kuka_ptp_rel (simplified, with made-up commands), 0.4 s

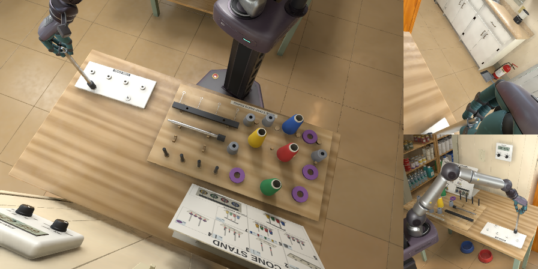R joints 23 41 -4 71 -12 33 23, 658 -303 238, -1 -1 -100, 76 -64 0, 6, tips 15 36 125, 21 59 126, 4 54 125, -13 51 122, -27 53 109. Torso joints 755. Base. Camera 764 361 871, -27 -20 -94, -65 76 2

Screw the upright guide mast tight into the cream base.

PTP_REL {A1 -4.88, A2 0.83, A3 -5.95, A4 -0.97, A5 -1.17, A6 2.56, A7 9.95}
GRIP(0.0)
SET_thumb({thumb_x -0.7, thumb_y -2.7, thumb_z 0.7})
